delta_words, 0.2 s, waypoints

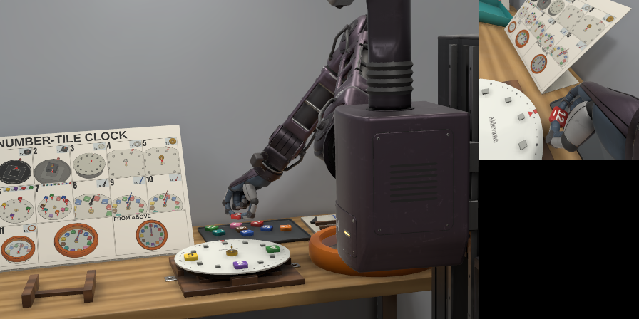R -21 418 1659, -18 97 -18, -71 0 71, 12, tips 15 22 90, 15 56 92, 5 38 53, -8 36 47, -18 35 43. Base. Camera 1276, -1 17 99, 100 4 0

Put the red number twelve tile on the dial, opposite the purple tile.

R left 10 down 4 near 15 ccw 17 close 12t500505498i501493497m500500500r500500500l501499501 B500500500
